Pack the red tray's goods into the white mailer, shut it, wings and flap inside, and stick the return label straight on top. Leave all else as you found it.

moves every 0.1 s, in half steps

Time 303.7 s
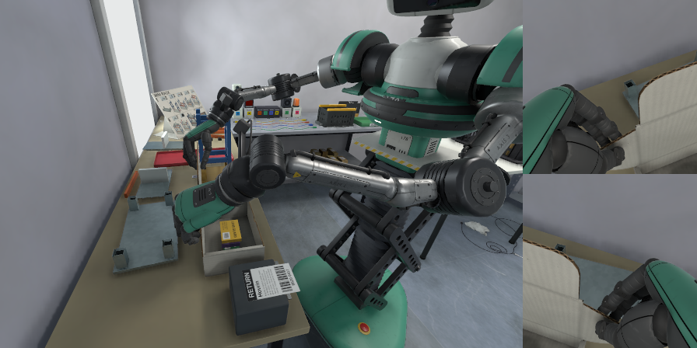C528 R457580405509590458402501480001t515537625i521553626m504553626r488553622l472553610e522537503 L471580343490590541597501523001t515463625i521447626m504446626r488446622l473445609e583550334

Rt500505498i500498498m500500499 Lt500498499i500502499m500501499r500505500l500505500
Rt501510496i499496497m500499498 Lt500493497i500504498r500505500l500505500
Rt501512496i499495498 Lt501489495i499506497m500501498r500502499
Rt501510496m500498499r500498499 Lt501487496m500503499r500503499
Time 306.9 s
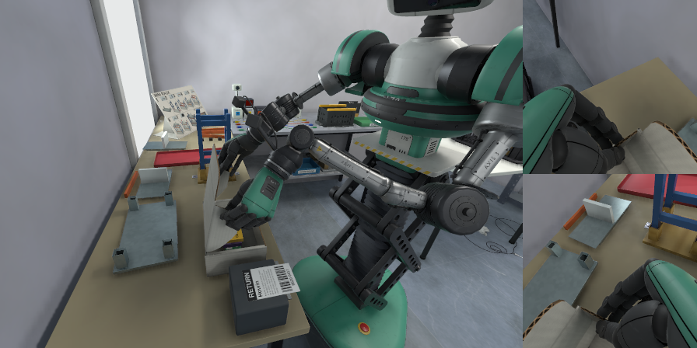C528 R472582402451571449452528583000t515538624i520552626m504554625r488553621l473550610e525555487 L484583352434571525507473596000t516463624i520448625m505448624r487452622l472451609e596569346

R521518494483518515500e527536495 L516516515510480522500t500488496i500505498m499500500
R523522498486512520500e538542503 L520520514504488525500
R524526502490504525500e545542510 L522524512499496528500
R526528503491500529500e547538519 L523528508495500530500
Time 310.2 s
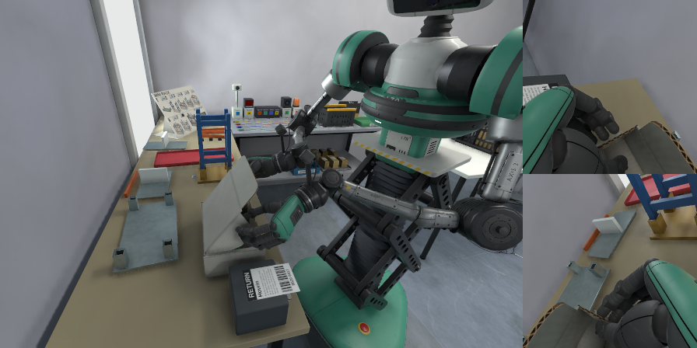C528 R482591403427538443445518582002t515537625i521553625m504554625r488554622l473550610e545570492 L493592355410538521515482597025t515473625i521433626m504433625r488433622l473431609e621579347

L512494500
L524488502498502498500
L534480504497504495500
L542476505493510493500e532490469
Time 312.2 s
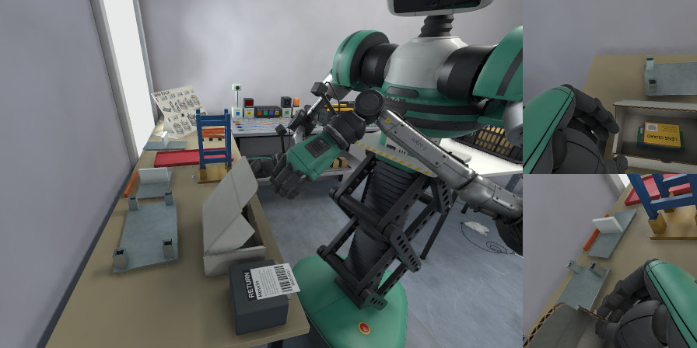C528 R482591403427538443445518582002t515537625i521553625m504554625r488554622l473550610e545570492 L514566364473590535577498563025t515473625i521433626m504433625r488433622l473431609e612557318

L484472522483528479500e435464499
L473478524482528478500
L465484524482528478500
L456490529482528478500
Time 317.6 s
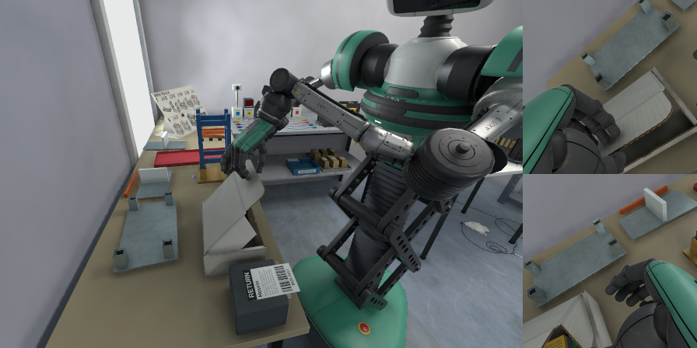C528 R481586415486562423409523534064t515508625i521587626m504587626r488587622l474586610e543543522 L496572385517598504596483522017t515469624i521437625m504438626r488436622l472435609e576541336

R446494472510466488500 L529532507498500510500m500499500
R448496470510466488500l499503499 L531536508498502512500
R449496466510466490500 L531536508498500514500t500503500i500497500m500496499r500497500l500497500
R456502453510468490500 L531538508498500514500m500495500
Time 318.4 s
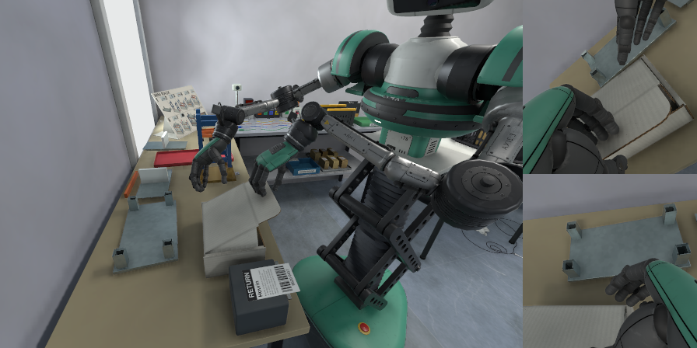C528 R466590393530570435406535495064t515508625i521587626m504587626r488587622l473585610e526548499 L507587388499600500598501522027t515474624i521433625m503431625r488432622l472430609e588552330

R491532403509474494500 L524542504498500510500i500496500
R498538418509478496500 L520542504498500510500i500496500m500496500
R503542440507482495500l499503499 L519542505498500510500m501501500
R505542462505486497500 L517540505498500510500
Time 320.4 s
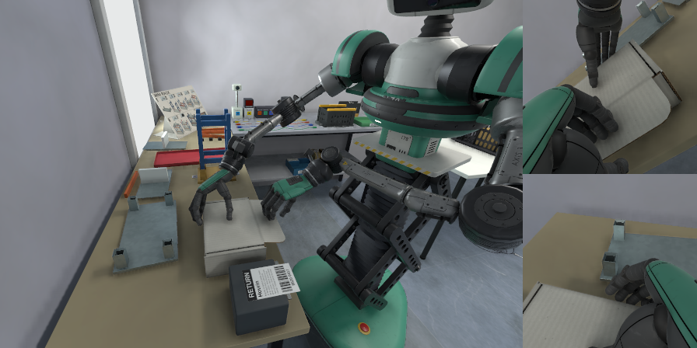C528 R472605377519578441403507477064t515508625i521587626m504587626r488587622l473590609e527557486 L513608389475597495594525522031t515476624i521430625m504431625r488430622l472428609e602562329

Rt499499500 L494544499495500517500
Rt499499499 L488548498495500515500m500498500e506512509
L485548495498500512500m500499500
Rt499498499l499503498 L483540493499500508500
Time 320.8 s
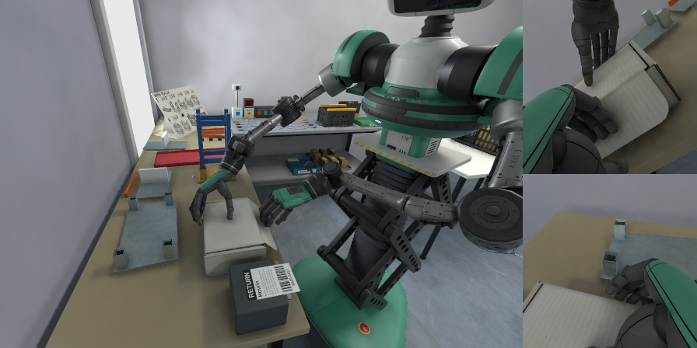C528 R472605377520579441403507477064t516508624i521587626m504587626r488588622l472591609e527557485 L511615389464593492591537521029t515476624i521433624m504432624r488430622l472428609e603564331

Rl499503498 L487532494497500504500t500498500i500500501m500501501r500503500l500503500
Rt498498500l499503498 L499524496498500502500t500496500i500501501m500502501r500505500l500505500
Rm500499499r500499500l498503498 L512520500t500496500i500501501
R494502499501500492500l498504498 L527512507500500500500t500499500i500497501m500497501
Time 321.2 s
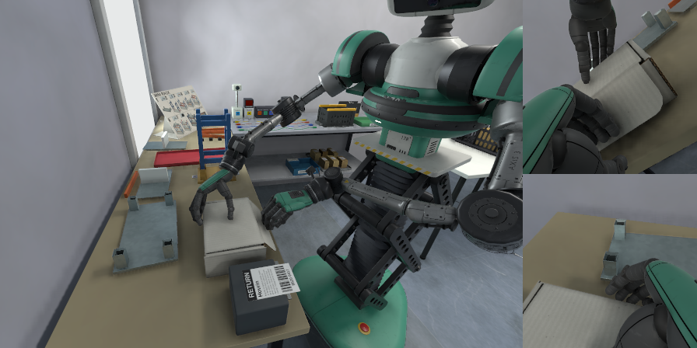C528 R472605376520578441403507477066t516506624i521587626m504587625r488588622l472591608e527557485 L512617390461592491589540520022t515473624i521437625m504436624r488434622l472433609e605566332

R494500499505502485500m500499499l498504498 L538504515t500498500i500498501m500498501
R492496499506502479500t498501500l498505497 L544506526
R492492497506500477500t500501500l498505497 L541506532500500498500i500501500e508510510
R490490498506500477500m500500501l499503498 L528490527501500496500t500498500m500501501e499502506
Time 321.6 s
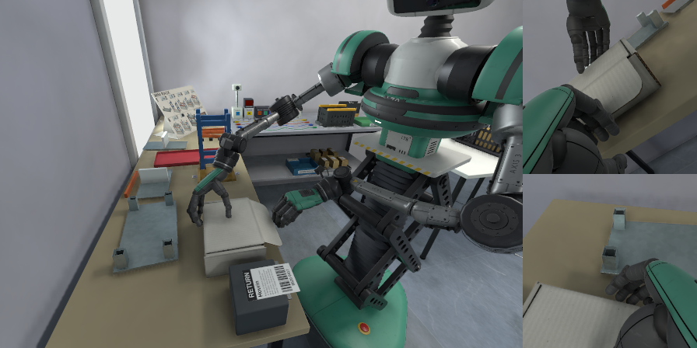C528 R471605376531577444405523478065t514506624i521587626m504586625r488587622l471593608e524555482 L521619394461592491589540520022t515471624i521435625m504434625r488435622l472433609e609568332

R492492499505500481500l500499500 L512468514501500496500m500501500
R496494499502500488500l501498501 L503458507501500496500i500501500m500501500
L500466500t500501500i500499500
Rl501500500 L498478500t500501500i500499500
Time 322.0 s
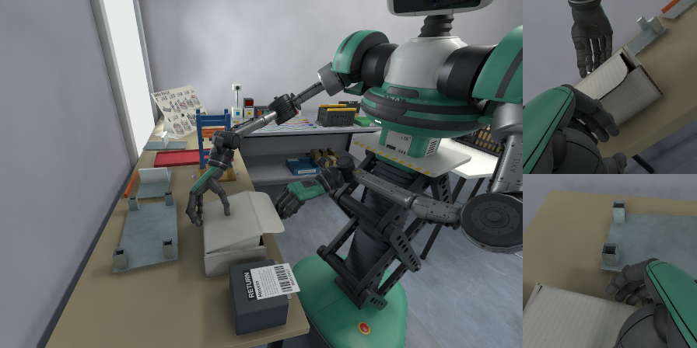C528 R470604376537575445407530478065t514506624i521587626m504586626r488587622l472591609e522554480 L521611395463593491590538521021t515471624i521436625m504435625r488435622l472433609e608567332

Rl500499500
R500500500
hold
hold
L500490500500500498500
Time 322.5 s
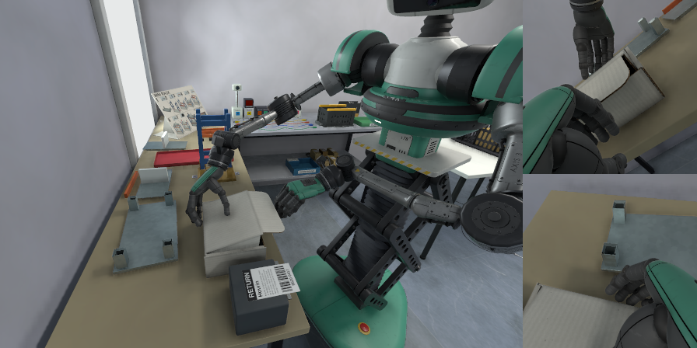C528 R470604376537575445407530478065t514506624i521587626m504586626r488587622l472589609e522554480 L521611395463593491590538521021t515471624i521435625m504435625r488435622l472433609e608567332

L498482500
R502500500 L492484499
L485494495500500502500
R502500500 L481500495
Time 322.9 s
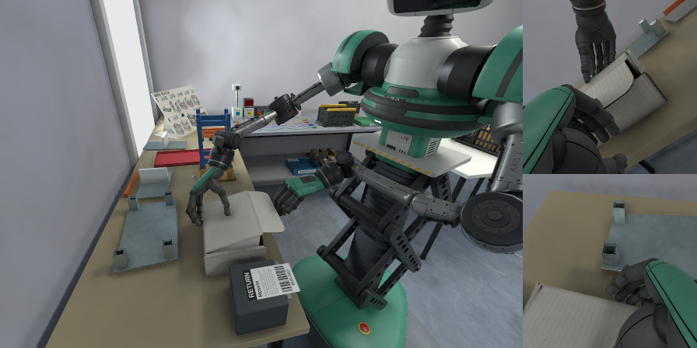C528 R470604376537575445407529478065t515507624i521587626m504586626r488588622l472589609e523554480 L520609395464593492591537521021t515471624i521435625m504436625r488435622l472433609e607567332

R502500500500500498500 L481502495499500504500
R498498500504500489500r500498500l500499500 L481502495499500506500
R494496497506500477500t500500501r500497500 L479504492499500508500m500494502e490496500
R491496496510500469500m500498499r500496500l500498501 L473504491498500512500
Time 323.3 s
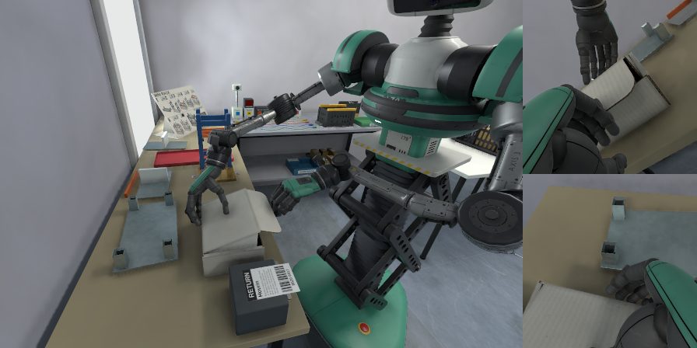C528 R470603376540574446408534479065t515507624i521587626m504588626r488590621l472590609e521553477 L517609395461592491589540520018t515471624i521435625m504441623r488435622l472433609e606566332

R491494496510500469500r500495500l500499501 L467508490496500513500m500492502
R491494496508500469500m500498499l500497501 L465508490496500513500m499492502
R491494496508500467500r499494500l500498501 L463508489498500512500m499491503
R491496496508500467500m500498500r499493500 L465506492498500510500m499491503
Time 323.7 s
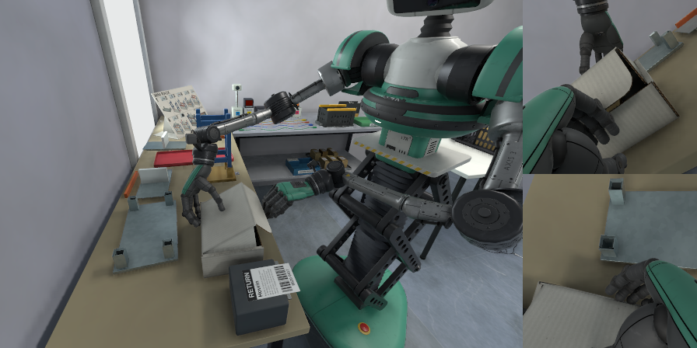C528 R468602376557565450419556481065t515507625i521587626m504587625r488590621l473589609e518549468 L510611393452587489585549520020t515471624i521435625m504437625r488435622l472433609e604567334

R492496497508500469500t500500499m500499500 L467502490499500504500
R496496497505502481500m500500501r500493500 L475496491502500490500m500494501
Rr500493500 L481488495506500479500e474482495
Rr500493500 L484484497507500471500
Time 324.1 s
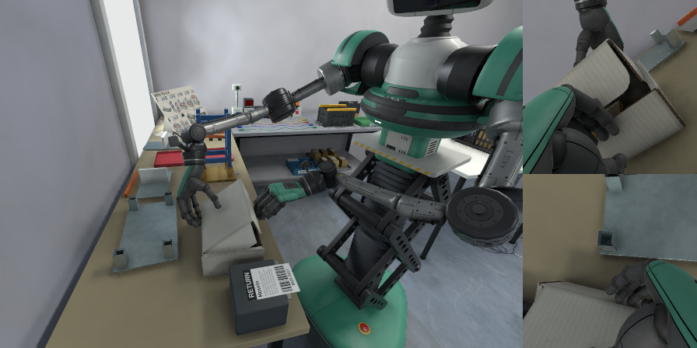C528 R466601375565559452428567483064t515507624i521587626m504586625r487589621l472589609e517546459 L505610392456589490587545520022t515471624i521435625m503433626r488435622l472433609e601565334

R502498498500500498500r500493500 L486482498508500467500m501497500
R502498498r500493500l500500499 L490484498507500471500m501498500
Rr500492500l500500499 L492488499506500477500m501498500
Rl500501500 L496492499m500499500
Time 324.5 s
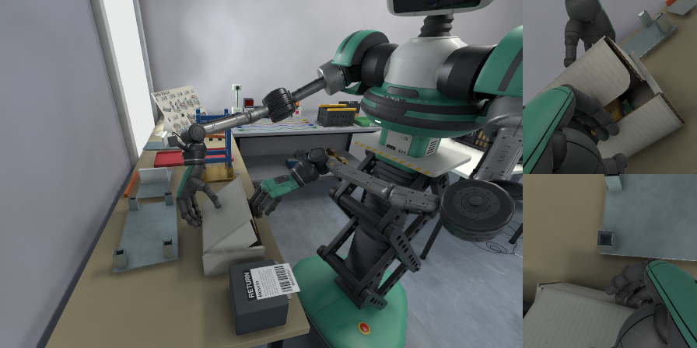C528 R466601375566558452428567483064t515507624i521587626m504586626r487588622l473588609e517546459 L504608392473596494593528522022t515471624i521435625m504433626r488435622l472433609e596562334

Rl500500501 Lm500499501
Rl500500501
Rr501494500
Lm500498500
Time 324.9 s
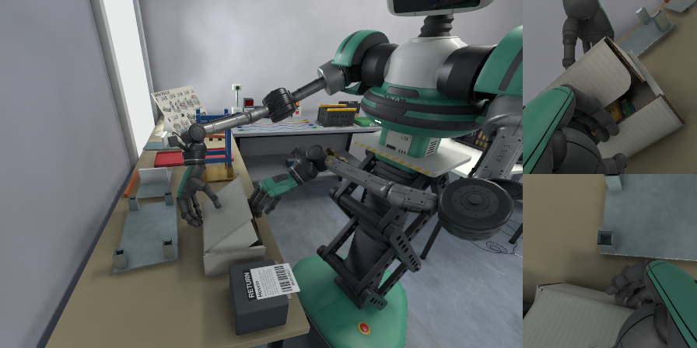C528 R467601375565558452428567483064t515507624i521587626m504586626r487586622l473588610e517546459 L504607392476597494594525522021t515471624i521435625m504435626r488435622l472433609e595562334

R504498499500500502500l500502499 L500500498501500496500m500499500
R504498499499500506500 L502500500501502492500
R506500501498500510500l499503499 L502502500503502484500m499499500
R510500502495500517500 L504504501506500477500
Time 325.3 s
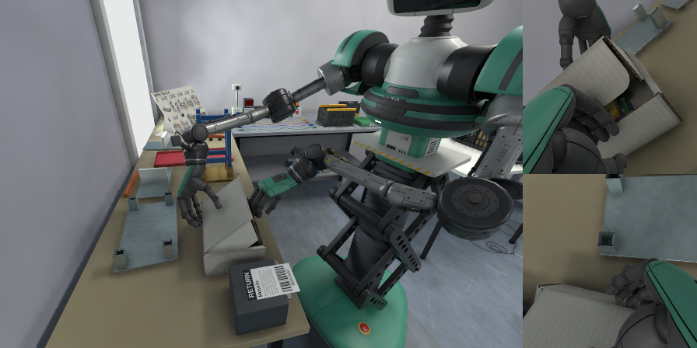C528 R467601375563561452425564483064t515507624i521587626m504586626r488586622l473587610e517547461 L504608392481598495596520521021t515471624i521435625m504435626r488435622l472433609e595561334

R511502504494500523500r500495500 L506508499507500473500
R513504504493502525500 L508514499506500477500
R513504504493502525500r500496500e507512550 L508514499503500482500e490494500
R514506502493500525500 L510518500502500486500e492496501
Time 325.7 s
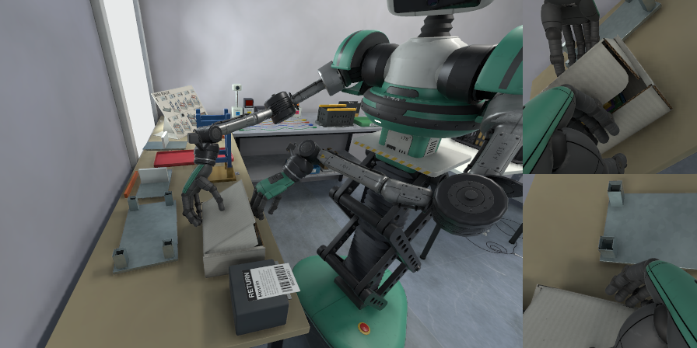C528 R468602376553568449416552481064t516507624i521587626m504586626r488586622l473588610e519550471 L506609392494600499597506522021t515471624i521435625m503436625r488435622l472433609e592560335

R514508502493500527500 L510512500502500490500
R516510503493500529500r499497499 L512504502m501497501
R516512503492500531500t498500501r499498499 L522496502
R516514503492500533500t497500501r499499499 L534490502500500502500
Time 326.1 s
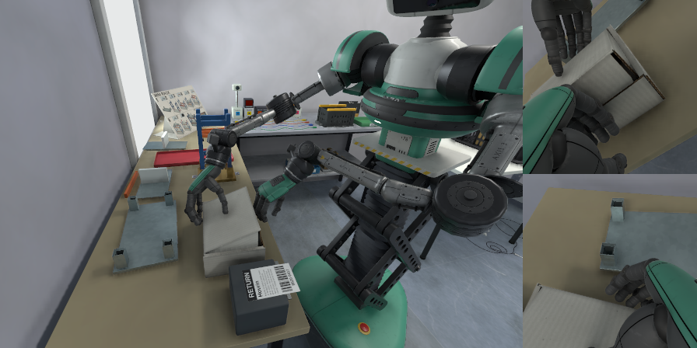C528 R469603376540574446408534479064t517507624i521587626m504586626r488584622l473588610e522553480 L509611393499600500598501522021t515471624i521435625m504435625r488435622l472433609e593561335

R516514503492500533500 L542490493499500508500t500498500m500501500
R516514503492500535500r500501500 L540490481497500518500i500501500m500503499
R516516503492500533500t498499500r500502501l500501500 L537492464493500527500m500501499
R514514501493500529500t499500500i500499500 L532494455492500533500t500501500m500501500
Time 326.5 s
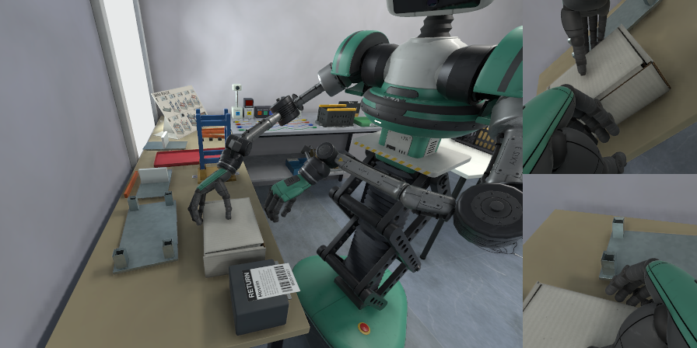C528 R471605377520579441403508478063t516508625i521587626m504586626r487585621l473588609e526557486 L517609389488599497597512522019t515469624i521436625m504436625r488435622l472433609e601562328

R510508500494500523500r500501500l500502499 L530494448491500537500e567492455
R506500499498500514500 L530494446491500537500
R500488500499500508500t498500500l500501500 L528494446491500537500
R494470499l500499500 L528498446491500537500
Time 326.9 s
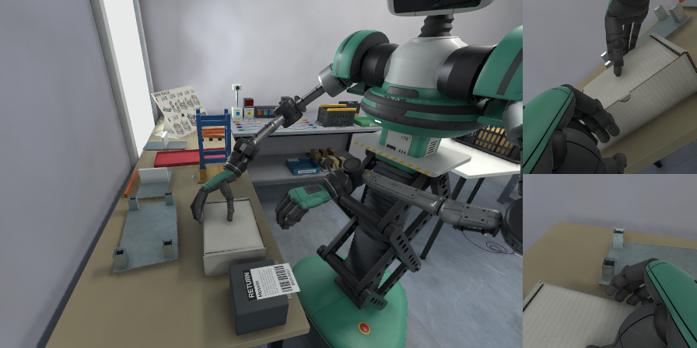C528 R472605377511579440403497478062t516509625i521586626m504586626r487587621l473590609e529559488 L521607378463593492590538521020t515471624i521436625m504436625r488435622l472433609e615560320

R491456506501494506500m500498500 L528496446491500539500
R493458517506486509500r500499500 L528498446491500539500
R499472530510478512500t500499500i500499500m500498500r500497500l500497500 L526498446491500537500
R502480537512472514500t500504500i500493500m500493500r500492500l500492500e479452539 L523502441491500537500e546484484
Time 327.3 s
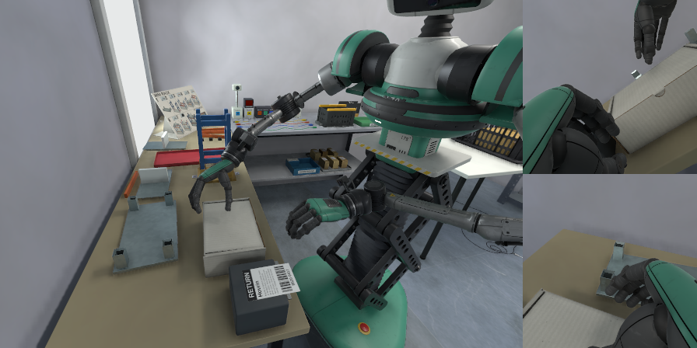C528 R471598380511582443405492469062t515508625i521586626m504585626r487585621l473588609e526554492 L526606367440579487577561518020t515471624i521436625m504436625r488435622l472433609e629558315

R505484541511468516500t500508500i500489500m500488500r500488500l499487500 L519506438489500539500e535486488
R504484543513468519500t500509500i500489500m500488500r500488500l499488500 L518508436489500539500e528490493
R505486541513468517500t500509499i500488499m500487499r500488500l500488500 L519508438491500539500e521496498
R505486541513468517500t500510499i500494499m500494499r500495500l500494500 L519506438491500539500
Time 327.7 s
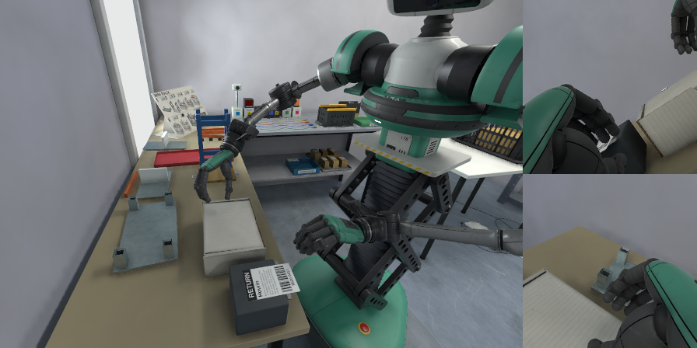C528 R472595389512588454416485448039t515517625i521572625m504571626r487571621l472573609e523544500 L529607354422560482558580513020t515471624i521436625m504436625r488435622l472433609e635556313

R507484542511466516500t500510500i500495500m500495500r500495500l500496500 L517506438491500539500
R507484542511466518500t500503500i500497500m500498500 L515506438491500537500
R507486542513468517500t500504500i500497500 L508508446492500535500
R507486540513468517500t500503499i500499500m500499500 L493510458492500531500
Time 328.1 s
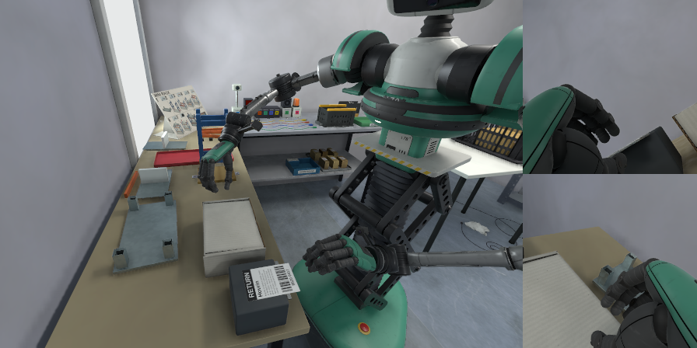C528 R473593396511592463430481431027t515525625i521567625m504566625r487566621l472569609e523536506 L531607343410539480538592509020t515471624i521436625m504436625r488435622l472433609e635557315

R507486542513466517500 L485510471494500523500
R507486542513466519500 L480506484495500515500
R507486542513466519500t500501500i500499500 L487504494
R507486542513468519500
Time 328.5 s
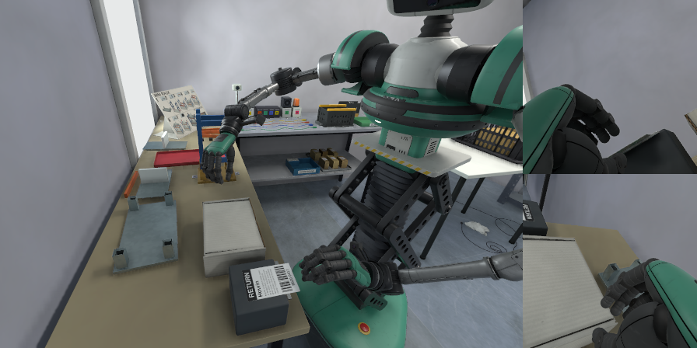C528 R475590406506597475452481414023t516528624i521567625m504565625r487566621l472569609e524531511 L528609338405524479524597505020t515471624i521436625m504436625r488435622l472433609e630561318

R507486542513468517500 L498500500500500500500
R507486538513468517500t499499500
R506490534510472514500 L500500500
R506494525508480510500
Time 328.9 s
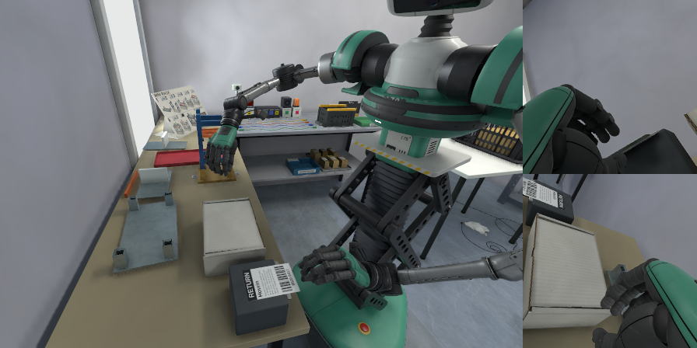C528 R476587414499599484474484405023t515528624i521566625m504565625r487566621l472569609e526528515 L528609337405524479524597505020t515471624i521436625m504436625r488435622l472433609e630561318

R503496515505490505500
hold
hold
hold
L494500497
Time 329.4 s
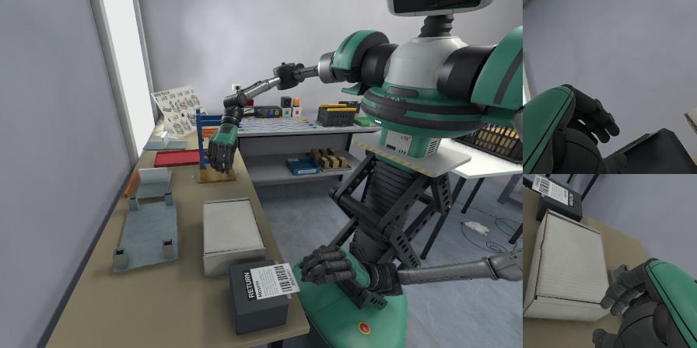C528 R476587416497599486478486403023t515528624i521566625m504565625r487566621l472569609e527527515 L528609337405524479524597505020t515471624i521436625m504436625r488435622l472433609e630561318

L487500494
L478502488
L472502485
L472502487
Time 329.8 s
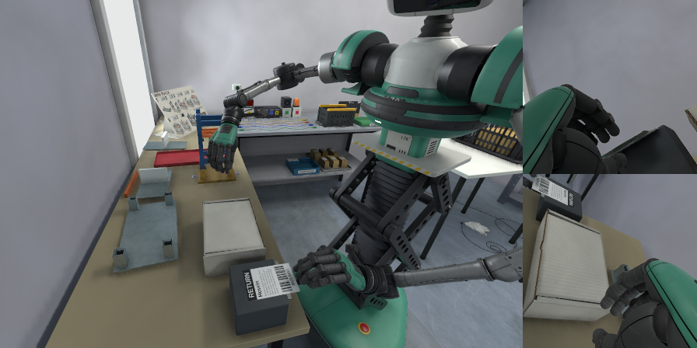C528 R476587416497599486478486403023t515528624i521566625m504565625r487566621l472569609e527527515 L524609335405524479524597505020t515471624i521436625m504436625r488435622l472433609e627562319

L473500491
L480500496
L486498498
hold
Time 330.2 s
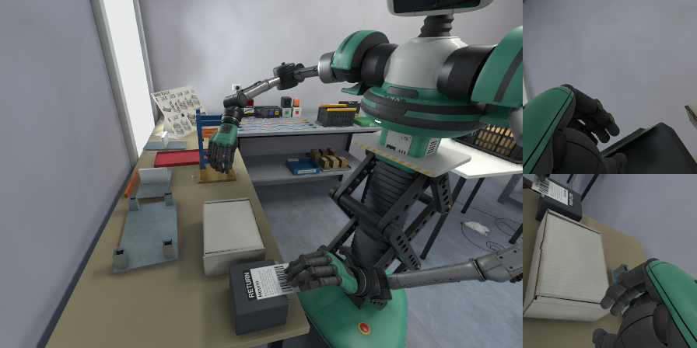C528 R476587416497599486478486403023t515528624i521566625m504565625r487566621l472569609e527527515 L519610334405524479524597505020t515471624i521436625m504436625r488435622l472433609e625563320

hold
hold
Lt500496500i500504500m500505500r500505500l500506500
hold
Lt500496500i500504500m500506500r500506500l500506500
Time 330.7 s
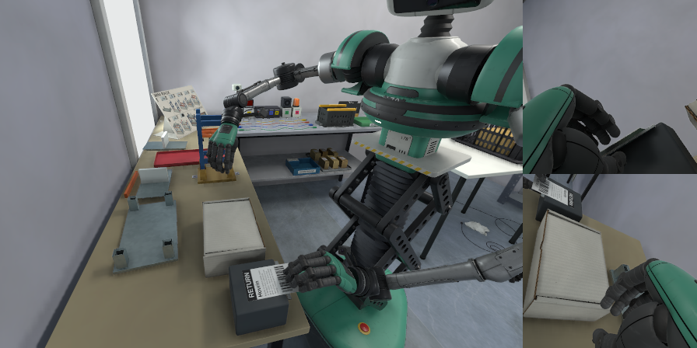C528 R476587416497599486478486403023t515528624i521566625m504565625r487566621l472569609e527527515 L519610334405524479524597505014t515468624i521439625m504440626r488438622l472437609e625563320

Lt500496500i500504500m500506500r500506500l501506500
Lt500496500i500504500m500505500r500506500l501506500
Lt500496500i500505500m500506499r500506500l500506500
Lt500496500i500505500m500505499r500505500l500504500
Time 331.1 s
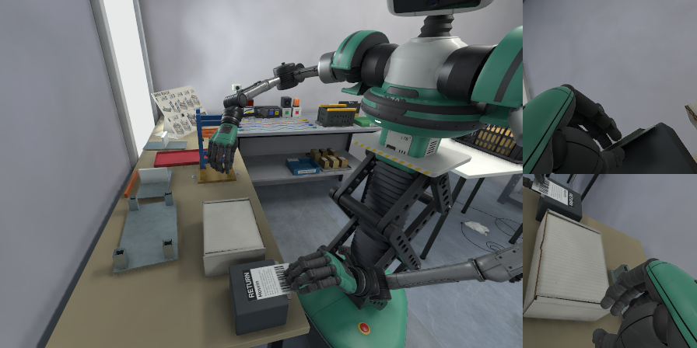C528 R476587416497599486478486403023t515528624i521566625m504565625r487566621l472569609e527527515 L519610334405524479524597505004t515464624i521444625m504446626r488445622l473444610e625563320

Lt500496500i500505500m500501500
Lt500496500i500505500
Lt500495500
Lt500493497i500504498m500504498r500502499l500504500
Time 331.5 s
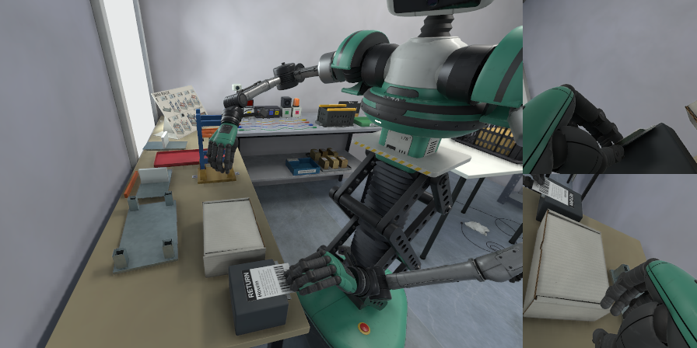C528 R476587416497599486478486403023t515528624i521566625m504565625r487566621l472569609e527527515 L519609334405524479524597505000t515461625i521447626m504446626r488447622l472447610e625562320

Lt501486494i500508496m500506497r500504498
Lt502480490i499511494m500508496r500505498
Lt502481492i499511495m500507497
Lt502481492
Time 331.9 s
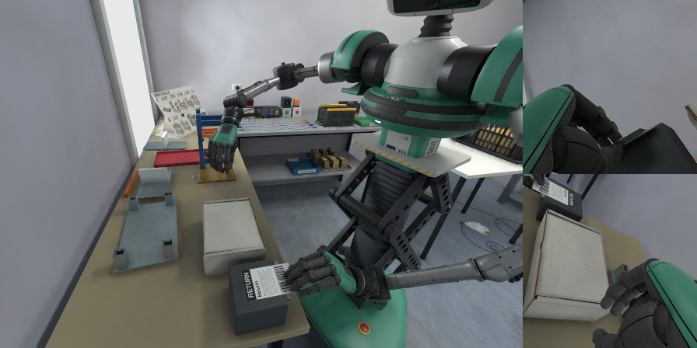C528 R476587416497599486478486403023t515528624i521566625m504565625r487566621l472569609e527527515 L519609334405524479524597505000t515459624i521448625m504448625r487449622l472451610e624563320

hold
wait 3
L506498501
L510494502
L516490503
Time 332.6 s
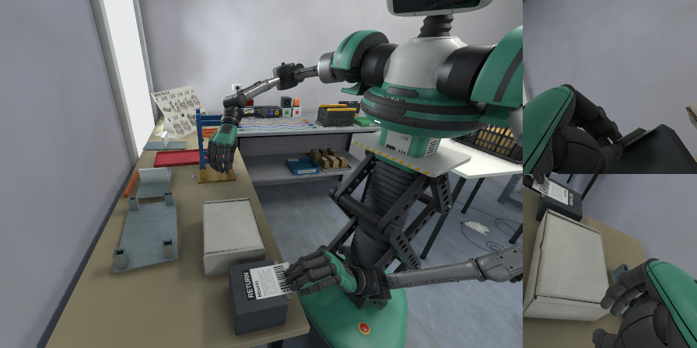C528 R476587416497599486478486403023t515528624i521566625m504565625r487566621l472569609e527527515 L519609334405524479524597505000t515459624i521448625m504448625r487449622l472451610e625562320

L522484504
L525474507
L517462505
L508452501
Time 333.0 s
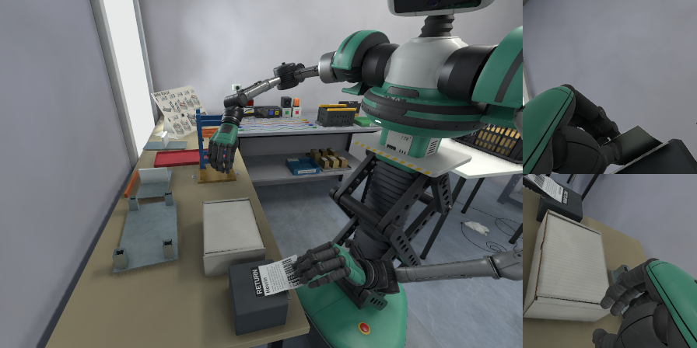C528 R477587416497599486478486403023t515528624i521566625m504565625r487566621l472569609e527527515 L523604335405524479524597505000t515458623i521448625m503448626r488452621l472451610e629560317

L504448499t502483493i499512495m501508496e514472476
L504448501
R500500502 L502454500t501490496i499509497m501506497
L502468500
